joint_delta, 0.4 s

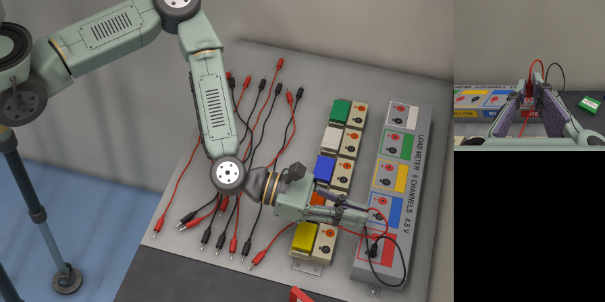R joints -33 101 113 115 9 -62 63, 867 -223 116, 94 -32 -8, -32 -95 0, 12. Torso joints 615. Base. Camera 621 -873 1084, 1 64 -77, 100 -2 -1

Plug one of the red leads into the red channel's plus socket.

R526479504435510533498497 B500500500
